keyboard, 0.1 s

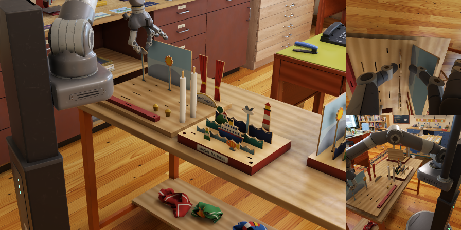R -136 727 2190, 9 99 9, 68 -13 72, 27, tips 0 -26 176, 30 125 157, 0 24 178, -30 124 157. Base. Camera 917, 0 44 90, 100 0 0

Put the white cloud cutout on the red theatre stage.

-
